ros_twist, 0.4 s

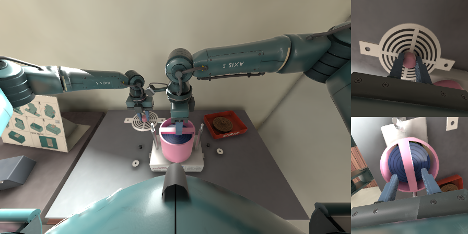R 380 -10 237, 0 0 -100, 100 3 0, 51. L 522 158 126, 1 0 -100, 0 -100 0, 25. Base. Head 0 46. Camera 110 0 557, 70 0 -72, 0 -100 0

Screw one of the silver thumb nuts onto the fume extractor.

right_twist: {linear: {x: 0.015, y: -0.188, z: 0.078}, angular: {x: -0.01, y: 0.01, z: 0.93}}
right_gripper: {position: 0.051}
left_twist: {linear: {x: -0.066, y: -0.076, z: 0.203}, angular: {x: 0.00, y: 0.01, z: 0.00}}
left_gripper: {position: 0.000}
cmd_vel: {linear: {x: 0.000, y: 0.000}, angular: {z: 0.000}}
head: {pan: 0.00, tilt: 0.00}
